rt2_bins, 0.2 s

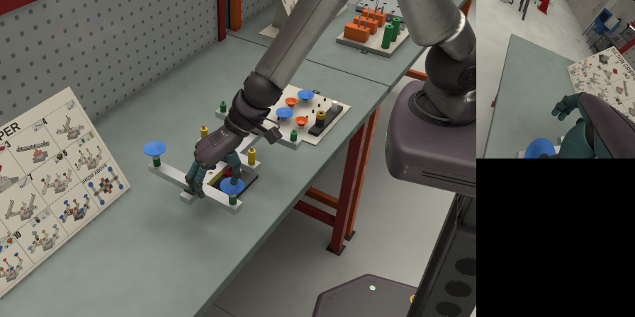R 478 252 173, 0 0 -100, 71 71 0, 63, tips 15 7 124, 24 85 125, 7 85 125, -10 40 66, -22 40 59. Base. Camera 165 952 909, 27 -71 -65, -94 -35 0

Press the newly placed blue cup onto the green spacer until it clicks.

0 128 128 124 128 128 128 88 128 128 128 128 128 128 128 128 128 128 128 128 128 128 128 128 128 128
